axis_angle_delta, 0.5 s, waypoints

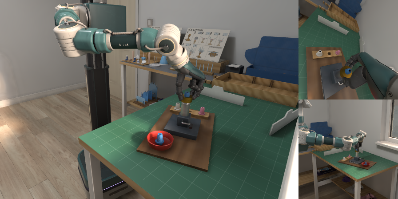R 632 103 944, -1 1 -100, 15 99 1, 34, tips 13 22 124, 24 70 126, 6 70 125, -10 43 56, -22 42 51. Camera 1063 -342 1179, -77 51 -39, 54 84 4

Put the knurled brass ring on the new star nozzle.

position: -0.1 -0.1 0.1; rotation: 0.00 0.01 -1.00 47.7; gripper: 1.9; thumb: 0.4 2.0 -0.5; index: -0.1 -1.1 -0.2; middle: 0.0 -0.9 -0.3; ring: 0.0 0.0 0.0; little: 0.0 0.0 0.0
